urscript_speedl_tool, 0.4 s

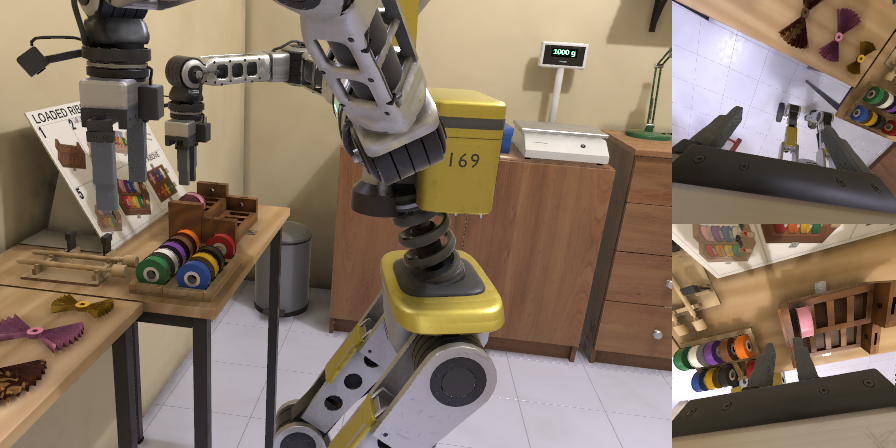R -285 317 1204, 0 100 0, 13 0 99, 26. L -232 189 671, 0 100 0, -4 0 100, 110. Base. Camera 458, 2 31 95, 100 -6 0

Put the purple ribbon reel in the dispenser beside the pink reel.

speedl(in_tool([-0.037, -0.209, 0.010, 0.00, 0.00, 0.00]), a=5) # right
rq_move(196) # right
speedl(in_tool([0.000, 0.000, 0.000, 0.00, 0.00, 0.00]), a=5) # left
rq_move(0) # left
set_base([0.000, 0.000, 0.000])
